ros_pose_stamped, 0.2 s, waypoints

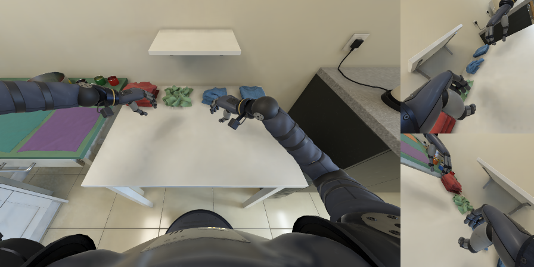R 533 -107 142, 28 20 -94, 76 55 35, 35, tips 15 22 125, 21 72 126, 4 72 125, -12 72 121, -28 75 109. L 581 190 152, 20 -28 -94, -55 76 -34, 36, tips 15 -21 124, 21 -72 125, 4 -72 125, -13 -72 122, -28 -74 109. Base. Camera 124 -6 562, 60 -4 -80, -7 -100 0
right_pose: {position: {x: 0.5327, y: -0.1072, z: 0.1418}, orientation: {x: 0.448, y: 0.877, z: 0.156, w: 0.080}}
right_gripper: {position: 0.0353}
right_thumb: {thumb_x: 0.0151, thumb_y: 0.0217, thumb_z: 0.1246}
right_index: {index_x: 0.0208, index_y: 0.0719, index_z: 0.1257}
right_middle: {middle_x: 0.0040, middle_y: 0.0721, middle_z: 0.1248}
right_ring: {ring_x: -0.0124, ring_y: 0.0723, ring_z: 0.1215}
right_little: {little_x: -0.0276, little_y: 0.0747, little_z: 0.1094}
left_pose: {position: {x: 0.5813, y: 0.1899, z: 0.1518}, orientation: {x: -0.303, y: 0.937, z: -0.166, w: 0.053}}
left_gripper: {position: 0.0359}
left_thumb: {thumb_x: 0.0149, thumb_y: -0.0213, thumb_z: 0.1243}
left_index: {index_x: 0.0208, index_y: -0.0719, index_z: 0.1252}
left_middle: {middle_x: 0.0035, middle_y: -0.0725, middle_z: 0.1249}
left_ring: {ring_x: -0.0126, ring_y: -0.0722, ring_z: 0.1218}
left_little: {little_x: -0.0278, little_y: -0.0741, little_z: 0.1089}
base: {forward: 0.0000, left: 0.0000, turn_left: 0.000}

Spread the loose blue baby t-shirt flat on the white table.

right_pose: {position: {x: 0.5329, y: -0.1062, z: 0.1417}, orientation: {x: 0.448, y: 0.877, z: 0.155, w: 0.080}}
right_gripper: {position: 0.0356}
right_thumb: {thumb_x: 0.0151, thumb_y: 0.0214, thumb_z: 0.1248}
right_index: {index_x: 0.0207, index_y: 0.0727, index_z: 0.1252}
right_middle: {middle_x: 0.0036, middle_y: 0.0729, middle_z: 0.1247}
right_little: {little_x: -0.0273, little_y: 0.0750, little_z: 0.1093}
left_pose: {position: {x: 0.5808, y: 0.1908, z: 0.1518}, orientation: {x: -0.303, y: 0.937, z: -0.167, w: 0.053}}
left_gripper: {position: 0.0360}
left_thumb: {thumb_x: 0.0150, thumb_y: -0.0207, thumb_z: 0.1250}
left_index: {index_x: 0.0208, index_y: -0.0718, index_z: 0.1252}
left_middle: {middle_x: 0.0039, middle_y: -0.0732, middle_z: 0.1252}
left_ring: {ring_x: -0.0130, ring_y: -0.0728, ring_z: 0.1220}
left_little: {little_x: -0.0277, little_y: -0.0742, little_z: 0.1089}
base: {forward: -0.0007, left: 0.0000, turn_left: -0.044}
